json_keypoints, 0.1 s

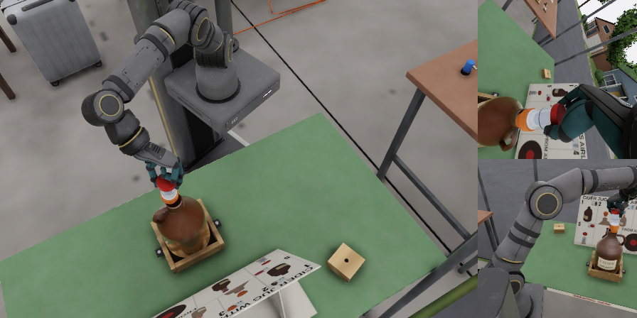R 349 -405 316, 16 -26 -95, 82 57 -2, 18, tips 10 18 104, 13 59 105, 5 38 53. Base. Camera 788 -576 1066, -41 36 -84, 71 70 -5
{"arm": {"points": [329.3, -373.0, 430.3, 333.2, -415.5, 316.5, 364.4, -394.0, 315.9], "thumb": [10.0, 17.7, 103.9], "index": [13.3, 58.7, 105.2], "middle": [5.5, 37.7, 52.9]}, "base": [0.0, 0.0, 0.000]}

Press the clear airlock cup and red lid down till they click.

{"arm": {"points": [321.5, -372.7, 435.7, 338.8, -410.9, 322.7, 357.6, -397.8, 323.5], "thumb": [15.6, 51.2, 91.7], "index": [18.0, 26.0, 90.9], "middle": [5.5, 37.7, 52.8]}, "base": [0.1, -0.1, 0.000]}
